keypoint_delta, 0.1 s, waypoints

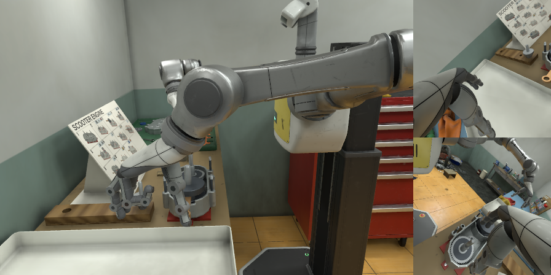R -70 274 906, 0 100 -1, 34 -1 -94, 91, tips 10 -3 134, 26 104 136, 7 105 135, -11 43 71. L -99 262 429, -1 100 0, 97 1 -26, 101, tips 9 7 134, 25 -110 136, 7 -109 135, -11 -43 71. Base. Camera 1243, -1 30 96, 100 4 0

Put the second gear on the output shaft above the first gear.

R498500508499501502502500494t500500500i500499500m500500500r500500500 L498497508500499497501500500t500500500i500500500m500500500r500500500 B513434502
